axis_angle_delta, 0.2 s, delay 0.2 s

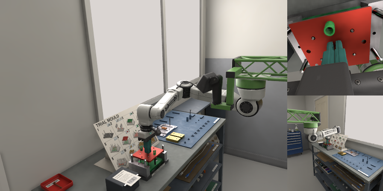R 761 354 107, 0 0 -100, -4 -100 0, 5. Base. Camera 116 1240 717, 57 -78 -26, -81 -58 -6

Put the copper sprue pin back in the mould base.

position: 0.0 0.0 -0.9; gripper: 0.0
